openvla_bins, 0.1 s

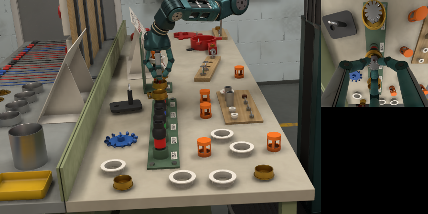R -3 -116 1735, 7 93 35, 85 12 -51, 23, tips 0 -20 152, 16 9 152, -19 11 152. Base. Camera 668, -7 -93 -35

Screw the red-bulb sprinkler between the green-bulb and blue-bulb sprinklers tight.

128 128 128 131 159 140 13 128 128 128 128 128 128 129 127 127 128 128 128
